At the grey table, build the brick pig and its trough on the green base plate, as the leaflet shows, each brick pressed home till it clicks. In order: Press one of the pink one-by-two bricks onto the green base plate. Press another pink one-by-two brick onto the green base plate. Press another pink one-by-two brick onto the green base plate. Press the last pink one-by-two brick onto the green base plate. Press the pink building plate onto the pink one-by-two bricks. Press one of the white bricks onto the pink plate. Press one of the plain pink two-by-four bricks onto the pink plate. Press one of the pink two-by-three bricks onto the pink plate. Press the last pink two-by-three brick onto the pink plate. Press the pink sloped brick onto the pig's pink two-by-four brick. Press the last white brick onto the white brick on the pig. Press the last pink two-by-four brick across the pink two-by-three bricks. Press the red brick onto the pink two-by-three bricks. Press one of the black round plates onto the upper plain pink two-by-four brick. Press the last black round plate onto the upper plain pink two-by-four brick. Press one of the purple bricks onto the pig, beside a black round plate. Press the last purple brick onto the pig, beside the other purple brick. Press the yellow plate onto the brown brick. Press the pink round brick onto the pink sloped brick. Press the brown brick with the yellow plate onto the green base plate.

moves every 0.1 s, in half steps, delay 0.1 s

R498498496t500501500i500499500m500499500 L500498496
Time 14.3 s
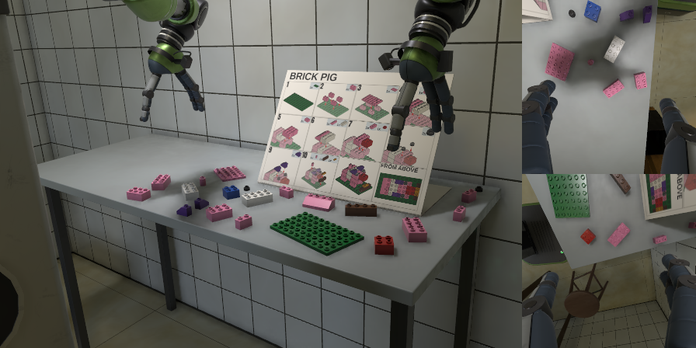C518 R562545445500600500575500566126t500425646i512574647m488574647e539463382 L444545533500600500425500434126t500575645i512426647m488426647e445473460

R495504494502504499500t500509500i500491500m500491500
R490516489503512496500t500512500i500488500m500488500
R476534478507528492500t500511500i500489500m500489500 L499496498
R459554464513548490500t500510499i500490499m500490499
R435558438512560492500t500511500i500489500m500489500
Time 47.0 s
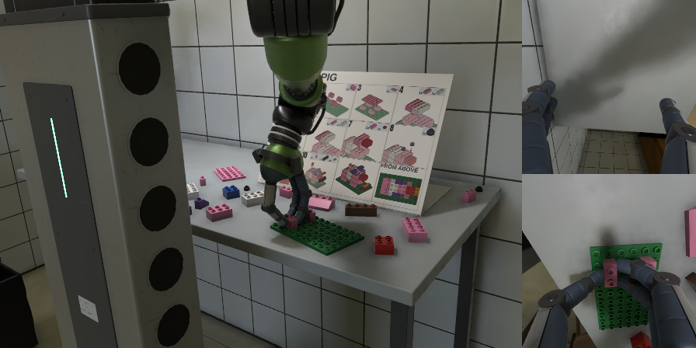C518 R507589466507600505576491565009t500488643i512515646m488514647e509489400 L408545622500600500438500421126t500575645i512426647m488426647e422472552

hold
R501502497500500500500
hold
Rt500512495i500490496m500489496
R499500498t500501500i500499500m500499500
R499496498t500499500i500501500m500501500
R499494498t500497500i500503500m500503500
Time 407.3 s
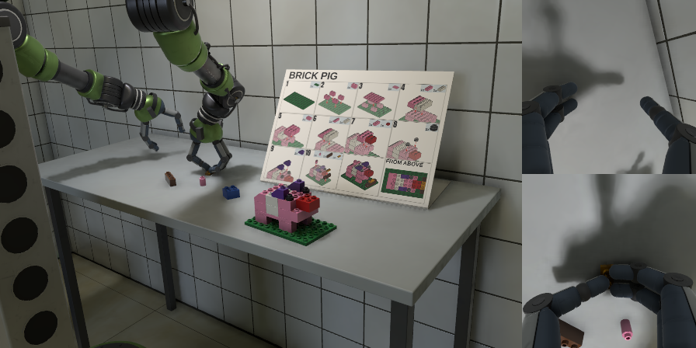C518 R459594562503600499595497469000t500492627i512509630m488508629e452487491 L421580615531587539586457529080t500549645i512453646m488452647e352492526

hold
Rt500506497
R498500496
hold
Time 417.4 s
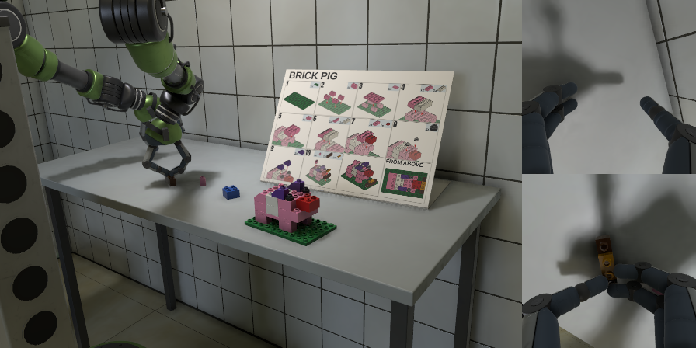C518 R435590545504600498594497534002t500490627i512514631m488505629e443491477 L421580615531587539586457529080t500549645i512453646m488452647e352492526

R503512496
R503506496
R503502496
R501500497
hold
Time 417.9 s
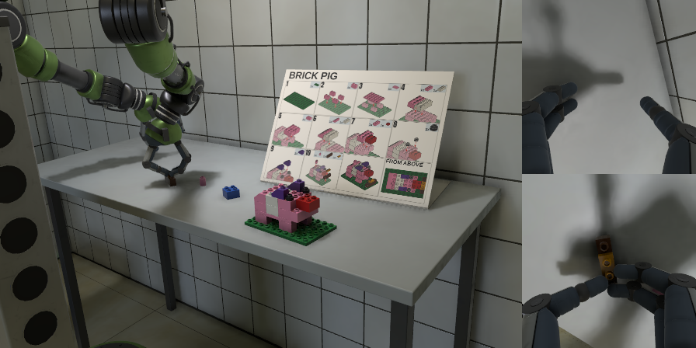C518 R435590545504600498594497534002t500490627i512514630m488505629e443491477 L421580615531587539586457529080t500549645i512453646m488452647e352492526

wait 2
R501500497t500504499i500494498
R501498497t500501499i500498499
R501496497t500499500i500501500m500501500
R501494497t500497500i500502500m500502500
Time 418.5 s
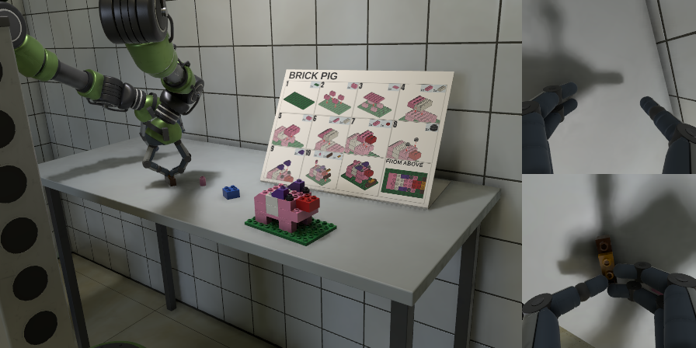C518 R435590545504600498594497534002t500490628i512514631m488505629e443491477 L421580615531587539586457529080t500549645i512453646m488452647e352492526

R501486497t500496500i500504500m500504500
R500478496t500492501i500507500m500512501
R498466496t500493501i500504499m500512501
R499456498m500510501
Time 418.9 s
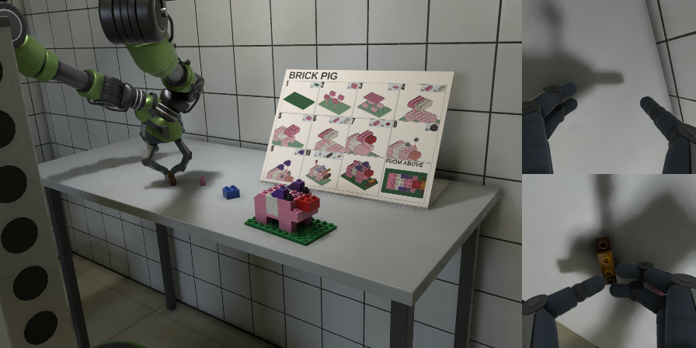C518 R436588544504600498594497533010t500486628i512517631m488509629e443491475 L421580615531587539586457529080t500549645i512453646m488452647e352492526

R498456501t500497501m500505501
R500464500
R500478500
R500488500
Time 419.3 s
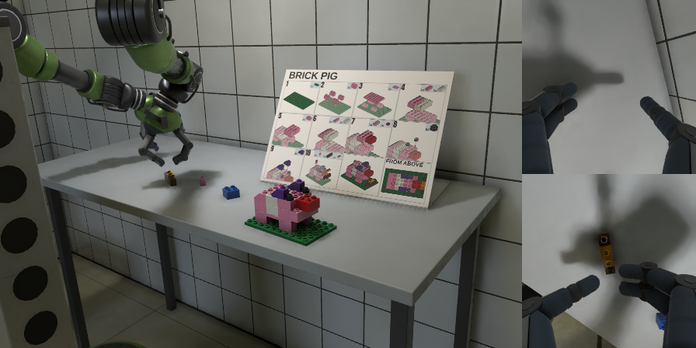C518 R435582544504600498594496533021t500481629i512519630m488518630e442492472 L421580615531587539586457529080t500549645i512453646m488452647e352492526

hold
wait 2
Ri500500501m500501501
Rt500493506i500506506m500507506
Rt500476516i500523516m500523516
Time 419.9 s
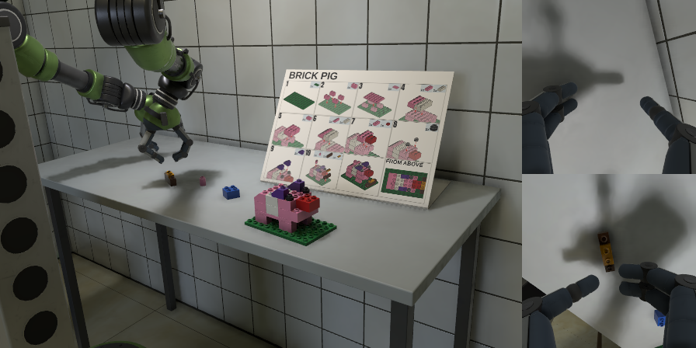C518 R435580545504600498594497533021t500480630i512519630m488519630e442492472 L421580615531587539586457529080t500549645i512453646m488452647e352492526

Rt500457517i500542517m500542517
Rt500456510i500547509m500547509
hold
Rt500485498
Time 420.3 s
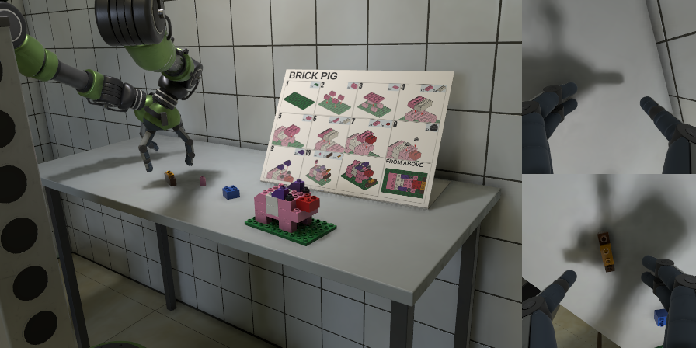C518 R435580545504600498594497533099t500441648i512558649m488558649e442492472 L421580615531587539586457529080t500549645i512453646m488452647e352492526

Rt500493498
Ri500502499m500502499
R501498497t500503499i500497499m500497499
R509498496t500511500i500489500m500489500
